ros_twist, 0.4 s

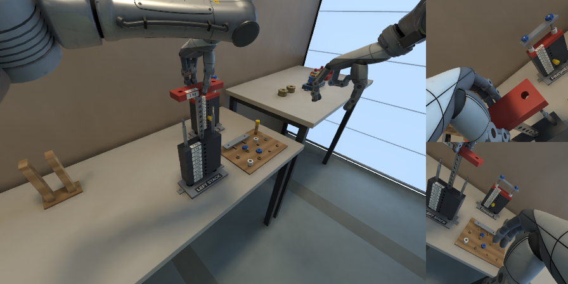R 535 -419 372, 0 0 -100, 91 42 0, 62, tips 12 12 134, 25 90 136, 7 90 136, -11 44 71. L 670 -77 386, -4 7 -100, -86 -50 0, 44, tips 14 -21 134, 26 -80 136, 8 -81 135, -11 -46 60. Base. Head -11 36. Camera 143 -20 572, 79 -15 -59, -19 -98 0

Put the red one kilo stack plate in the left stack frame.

right_twist: {linear: {x: 0.000, y: 0.000, z: 0.000}, angular: {x: 0.00, y: 0.00, z: 0.00}}
right_gripper: {position: 0.062}
right_thumb: {thumb_x: 0.000, thumb_y: 0.000, thumb_z: 0.000}
right_index: {index_x: 0.000, index_y: 0.000, index_z: 0.000}
right_middle: {middle_x: 0.000, middle_y: 0.000, middle_z: 0.000}
right_ring: {ring_x: 0.000, ring_y: 0.000, ring_z: 0.000}
left_twist: {linear: {x: -0.001, y: 0.001, z: -0.022}, angular: {x: 0.00, y: 0.00, z: 0.00}}
left_gripper: {position: 0.029}
left_thumb: {thumb_x: 0.000, thumb_y: 0.000, thumb_z: 0.000}
left_index: {index_x: 0.000, index_y: 0.000, index_z: 0.000}
left_middle: {middle_x: 0.000, middle_y: 0.000, middle_z: 0.000}
left_ring: {ring_x: 0.000, ring_y: 0.000, ring_z: 0.000}
cmd_vel: {linear: {x: 0.000, y: 0.000}, angular: {z: 0.000}}
head: {pan: 0.00, tilt: 0.00}
